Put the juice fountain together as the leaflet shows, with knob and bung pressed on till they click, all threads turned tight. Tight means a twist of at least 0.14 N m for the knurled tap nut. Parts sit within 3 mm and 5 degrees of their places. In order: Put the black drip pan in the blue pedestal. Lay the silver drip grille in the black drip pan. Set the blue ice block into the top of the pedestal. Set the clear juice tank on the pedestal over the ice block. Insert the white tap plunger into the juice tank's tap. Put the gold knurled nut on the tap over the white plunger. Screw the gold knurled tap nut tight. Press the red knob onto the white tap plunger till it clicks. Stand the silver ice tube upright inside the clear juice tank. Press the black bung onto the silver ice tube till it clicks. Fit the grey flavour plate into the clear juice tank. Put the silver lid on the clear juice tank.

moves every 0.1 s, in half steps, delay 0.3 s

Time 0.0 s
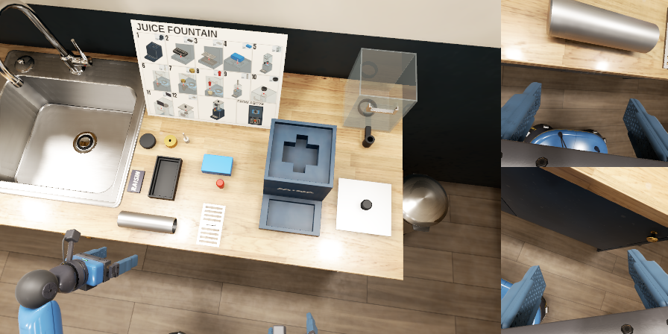C571 R520733224510587548589470536094e494703122 L407733266534588533593472478094e391702170

hold
R503498503503498503500 L501496509506502500500
R507496509506496507500 L502492522514504503500
R518492520512492515500 L505484544530506505500
R527488529519486524500 L508474571548510507500
R537484537524482534500 L509468584559514507500
R543480544528478540500 L510466587559514507500
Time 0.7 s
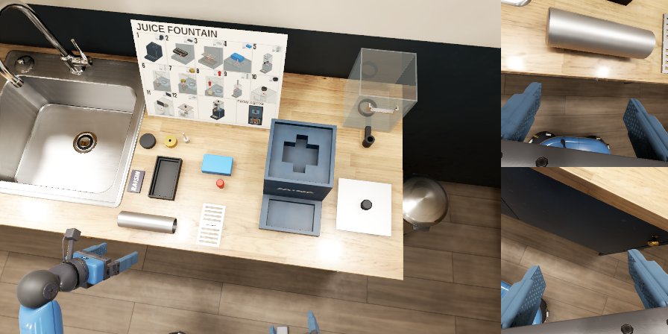C571 R522732226503585552589474537094e494703123 L408731271534584543593477472094e392702169

R545478545528478540500 L508472569549510505500
R541478539525480537500 L507480545533508504500
R530480528519484530500 L503488520517504500500
R517486517512490519500 L500494506
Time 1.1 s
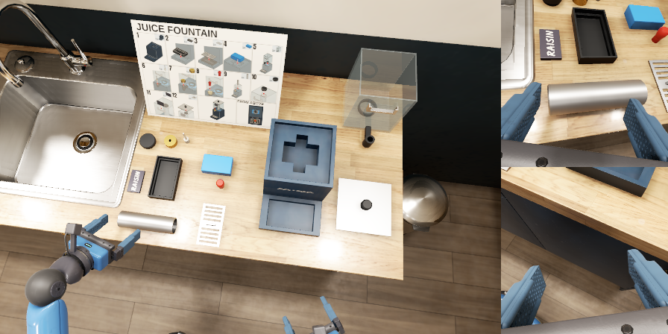C571 R530728235472570565588491548094e501703134 L410724289535563569591496458094e392702169

R506492507505494508500
R500496500501498503500 L498498499502500501500
hold
R500500500
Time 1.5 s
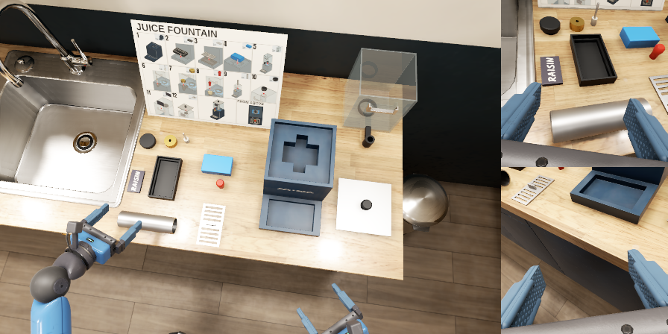C571 R535725240456558568584500554094e507702140 L410723291536558573590500456094e392702169

hold
B502498501
B506492505
B511483510
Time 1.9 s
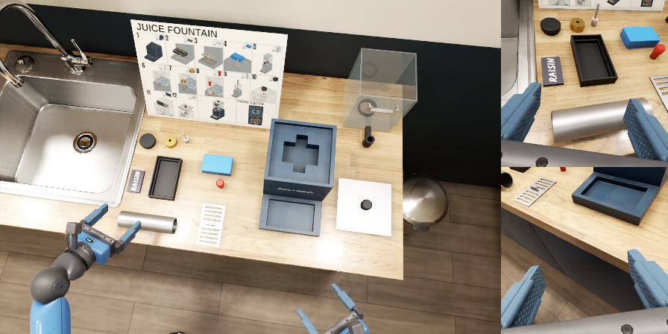C571 R535725240455558568584500555094e508701141 L410723291536557574590500456094e392702169

B517475515
B522468519
B527462523
L506502502 B531456526
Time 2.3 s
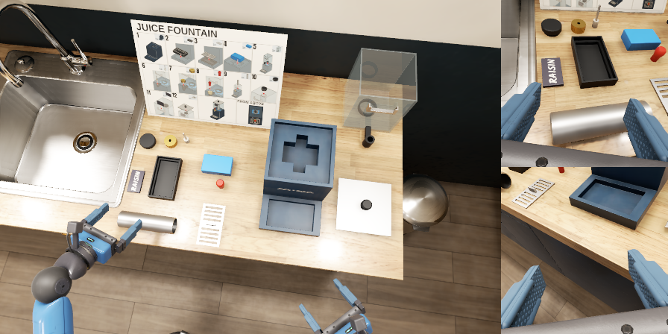C571 R537724243454558568583499556094e512701143 L411723292535557575591500458094e395702170

B534452529
B536450532
B538448533
B539447533
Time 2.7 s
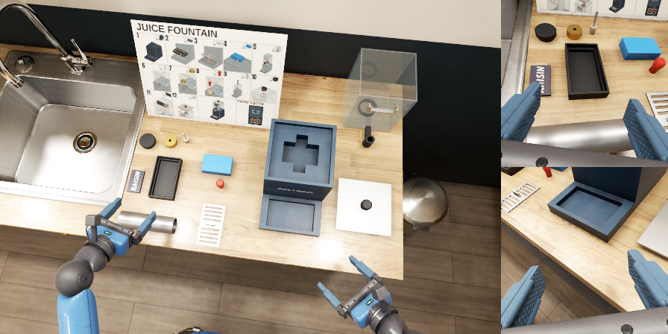C571 R549725258449558564578500562094e529701155 L420723297529557577593500464094e411702173

B538447532
B537449531
B535451530
B532455528
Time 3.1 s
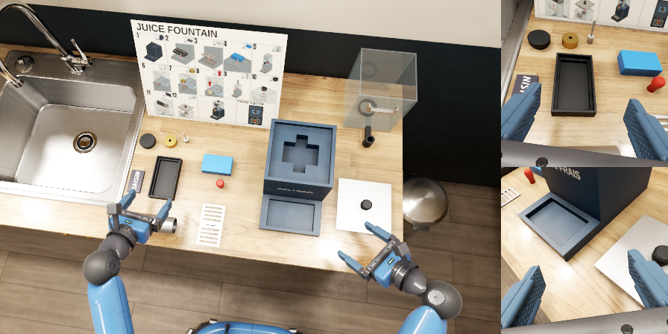C571 R564725281442558558571500571094e557701179 L431723306520557580597500475094e438702182

B528461525
B523467521
B518474516
B513481511
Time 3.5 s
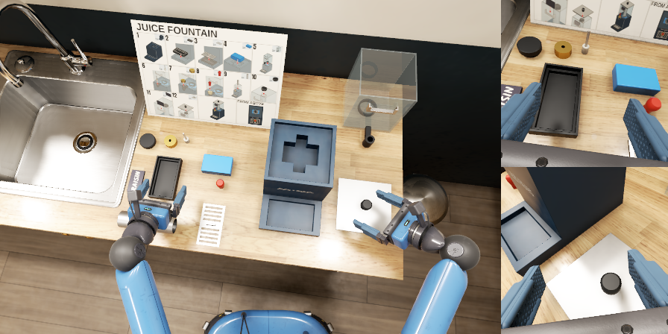C571 R573725300437558552564500577094e575701197 L438723313513557581599501484094e456702191

B508489507
hold
hold
L499510497500500500460 B500500500
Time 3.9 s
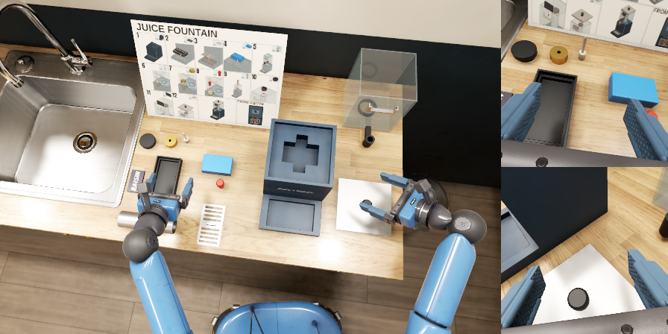C571 R577725309435558550561500579094e583701206 L441723317510557581599501487094e463702195

L504522501500500500460
L511534506500502500460
L512538509
L508534507500500500460
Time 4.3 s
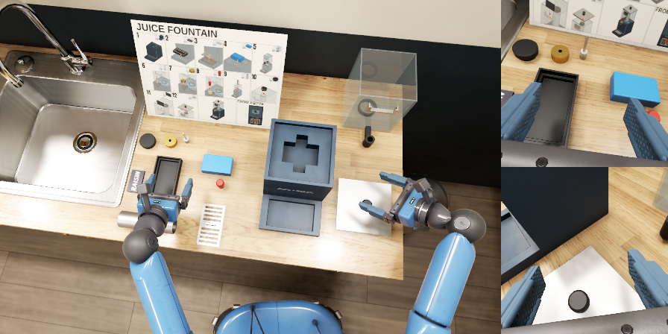C571 R575724308436558550561500579094e583701206 L441725316510557581599500488094e464702195

L503524503500500500460
L500510500500500500473
L501502498
hold
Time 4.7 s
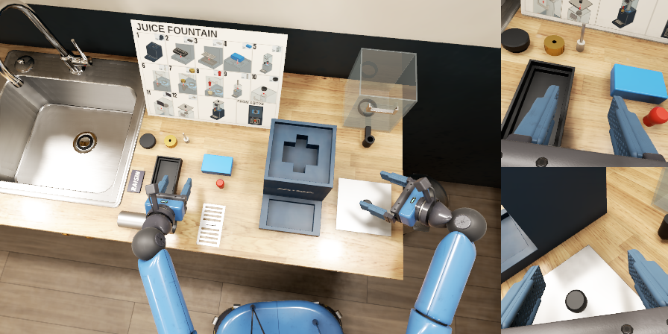C571 R576725309436558550561500579094e583701206 L443733318511557581599500487043e464702195

hold
hold
hold
hold
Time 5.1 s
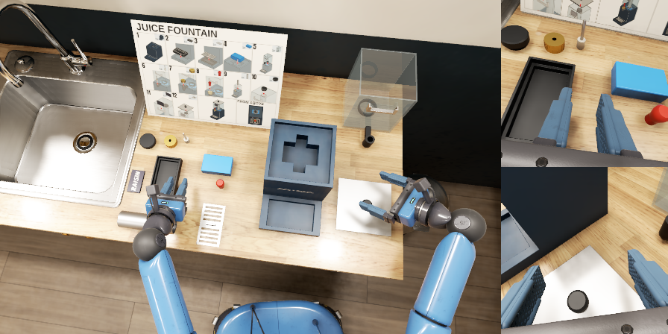C571 R576725309436558550561500579094e583701206 L443733318511557581599500487030e464702195

hold
L497496501501506509500
L495494502501514522500
L492492504500522540500
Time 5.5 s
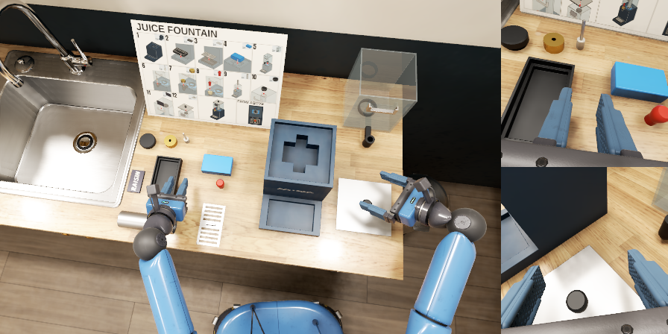C571 R576725309436558550561500579094e583701206 L443733318511557581599500487030e464702195

L490492505498532557500
L490492503497540567500
L491496501494544573500
L491498501492548574500
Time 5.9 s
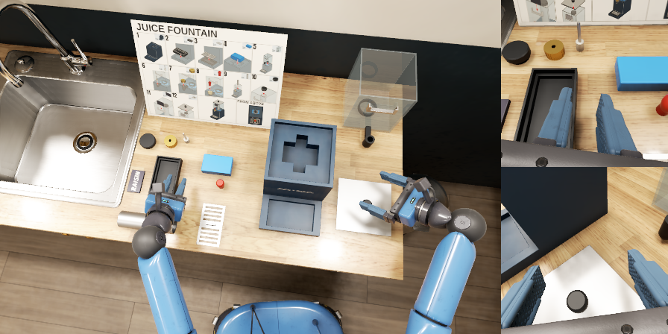C571 R576725309436558550561500579094e583701206 L442732319508559580594523474030e464702196

L492498499490548573500
L492500497488548572500
L492502497484550571500
L494502498482552570500
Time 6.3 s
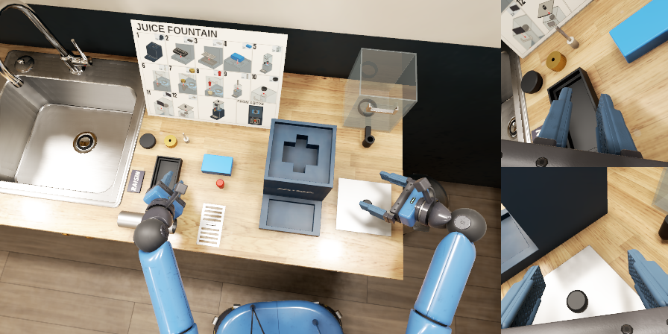C571 R576725309436558550561500579094e583701206 L440731319499567574548566442030e463702199

L494502498481552570500
L493504495479552569500
L494504493478552566500
L491502495476554566500
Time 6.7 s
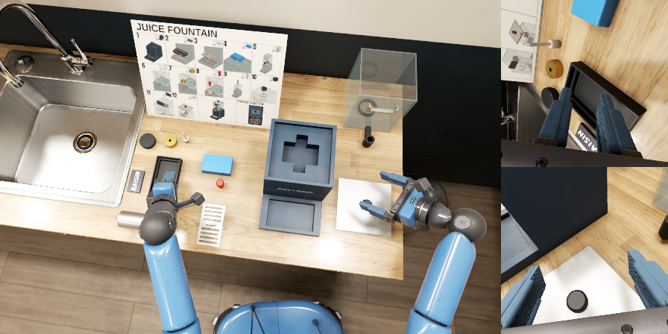C571 R576725309436558550561500579094e583701206 L438731319490572569493568427030e463701201

L491502495472554564500
L491502495470554564500
L492502493466554562500
L490502492465554560500
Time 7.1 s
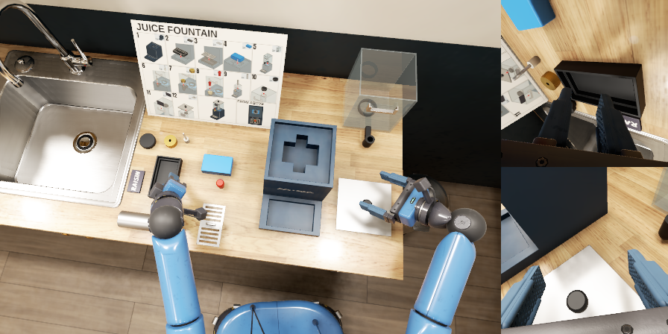C571 R576725309436558550561500579094e583701206 L437732317479576561435536433030e464701204

L490500492463554559500
L488500491459552557500
L488500491456552556500
L486500491454552555500
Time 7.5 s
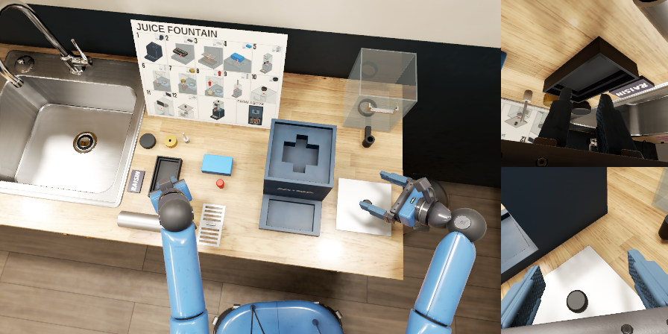C571 R576725309436558550561500579094e583701206 L435733316466578553408484464030e465700207

L486498491451550552500
L487498489447550551500
L487496489445550550500
L487496489444548547500
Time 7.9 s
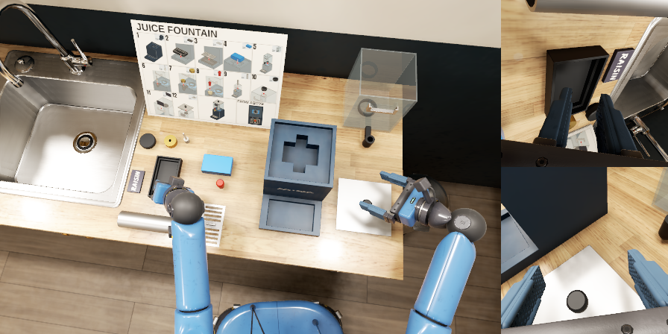C571 R576725309436558550561500579094e583701206 L431733314450576541423439519030e466699211

L485496488441546544500
L485498488436544545500
L487498489435542542500
L489500490432540539500
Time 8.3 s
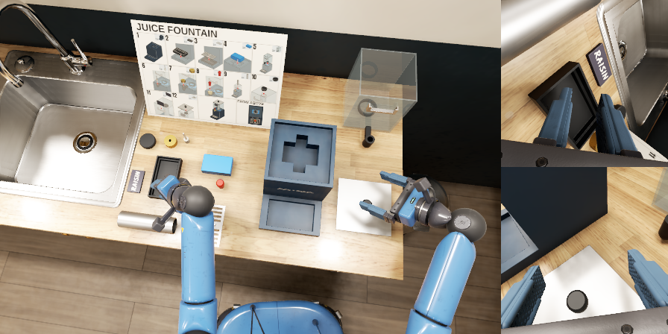C571 R576725309436558550561500579094e583701206 L428732311436571529463438569030e467698214

L491504490432536534500
L492510493443528526500
L493518495457520518500
L496522499474512512500
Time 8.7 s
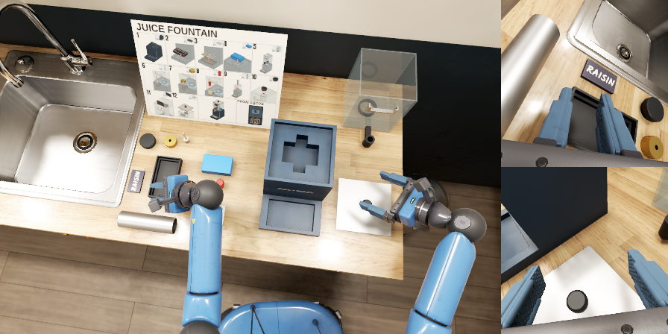C571 R576725309436558550561500579094e583701206 L426732309425563518499471596030e468697218

L501526498490506505500
L501528498497502501500
L501524498
L500516500
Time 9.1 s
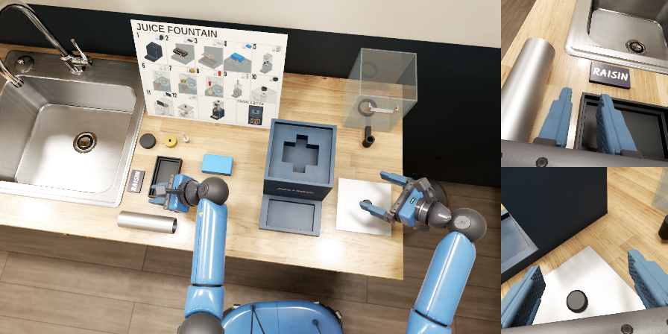C571 R576725309436558550561500579094e583701206 L425737308419557512514500599030e469695222

L500510500
hold
L500500500
hold
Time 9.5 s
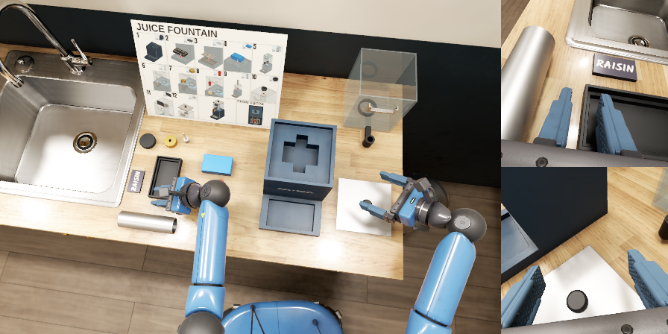C571 R576725309436558550561500579094e583701206 L425741308419557512514500599030e469695223

hold
L500500500500500500470
hold
hold
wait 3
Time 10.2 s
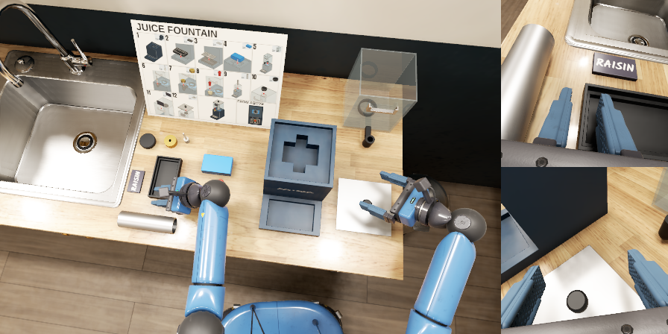C571 R576725309436558550561500579094e583701206 L425741308419557512514500599017e469695223

L500494500
L501486498
L505474498500504500500
L514460497500514500500
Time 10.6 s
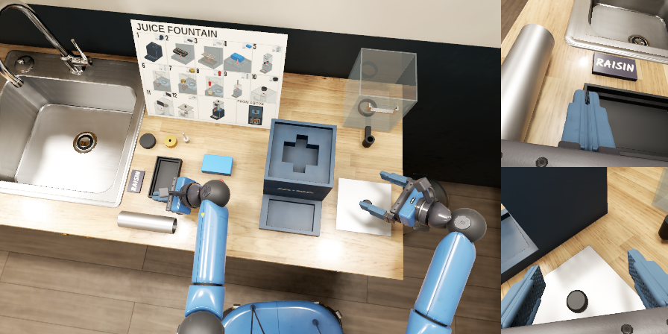C571 R576725309436558550561500579094e583701206 L425741308419557511514500599003e469695223

L530452488501528498500
L553454473503542499500
L575460458503552499500
L596468444501556498500
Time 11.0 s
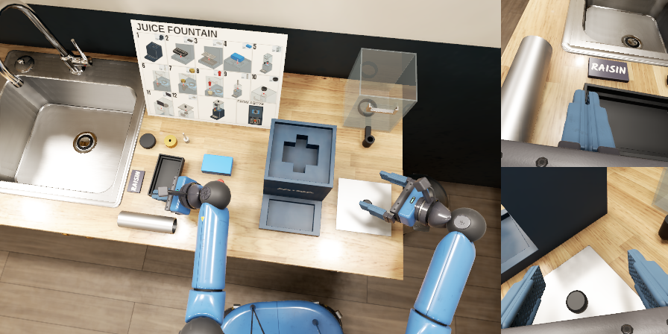C571 R576725309436558550561500579094e583701206 L427735308420558517522500598003e470696219

L608478438501558498500
L617486439501560498500
L624492448499564497500
L629498456499566497500
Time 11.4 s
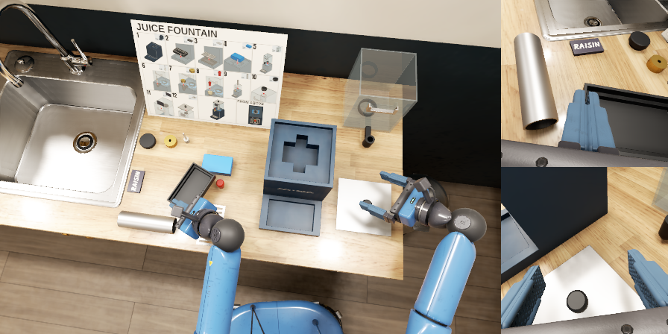C571 R576725309435558550561500579094e583701206 L446727298434559547558499582003e470702196

L632502472499568497500
L634506490499570497500
L631510514499566497500
L623514541499560497500
